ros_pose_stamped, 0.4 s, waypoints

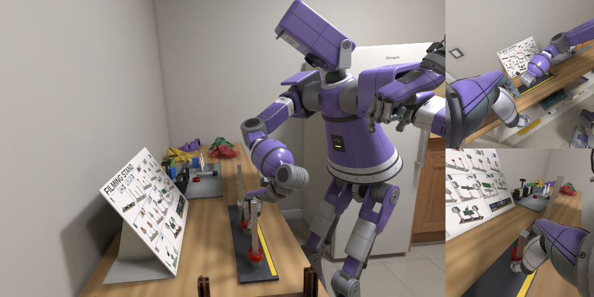R 496 25 853, 44 -3 -90, -9 -100 -1, 21, tips 15 21 124, 15 72 126, 7 44 65, -10 42 58. L 259 294 1163, -13 -22 -97, -86 50 0, 29, tips 15 -16 124, 15 -78 125, 7 -43 74, -10 -40 66. Base. Camera 857 626 1283, -43 -87 -25, -89 46 -6
right_pose: {position: {x: 0.4958, y: 0.0251, z: 0.8527}, orientation: {x: 0.973, y: -0.045, z: 0.227, w: 0.007}}
right_gripper: {position: 0.0215}
right_thumb: {thumb_x: 0.0151, thumb_y: 0.0213, thumb_z: 0.1241}
right_index: {index_x: 0.0152, index_y: 0.0716, index_z: 0.1256}
right_middle: {middle_x: 0.0066, middle_y: 0.0441, middle_z: 0.0650}
right_ring: {ring_x: -0.0100, ring_y: 0.0420, ring_z: 0.0581}
left_pose: {position: {x: 0.2591, y: 0.2938, z: 1.1631}, orientation: {x: 0.494, y: -0.860, z: 0.062, w: 0.110}}
left_gripper: {position: 0.0295}
left_thumb: {thumb_x: 0.0148, thumb_y: -0.0160, thumb_z: 0.1240}
left_index: {index_x: 0.0148, index_y: -0.0776, index_z: 0.1252}
left_middle: {middle_x: 0.0066, middle_y: -0.0434, middle_z: 0.0741}
left_ring: {ring_x: -0.0098, ring_y: -0.0402, ring_z: 0.0662}
base: {forward: 0.0000, left: 0.0000, turn_left: 0.000}

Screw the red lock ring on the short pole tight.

right_pose: {position: {x: 0.4933, y: 0.0263, z: 0.8521}, orientation: {x: 0.923, y: -0.313, z: 0.213, w: 0.074}}
right_gripper: {position: 0.0209}
right_thumb: {thumb_x: 0.0149, thumb_y: 0.0209, thumb_z: 0.1241}
right_index: {index_x: 0.0151, index_y: 0.0717, index_z: 0.1263}
right_middle: {middle_x: 0.0066, middle_y: 0.0441, middle_z: 0.0651}
right_ring: {ring_x: -0.0100, ring_y: 0.0417, ring_z: 0.0580}
left_pose: {position: {x: 0.2588, y: 0.2938, z: 1.1632}, orientation: {x: 0.494, y: -0.860, z: 0.063, w: 0.110}}
left_thumb: {thumb_x: 0.0142, thumb_y: -0.0155, thumb_z: 0.1240}
left_index: {index_x: 0.0148, index_y: -0.0777, index_z: 0.1252}
left_middle: {middle_x: 0.0066, middle_y: -0.0432, middle_z: 0.0738}
left_ring: {ring_x: -0.0099, ring_y: -0.0401, ring_z: 0.0654}
base: {forward: -0.0001, left: -0.0001, turn_left: 0.000}
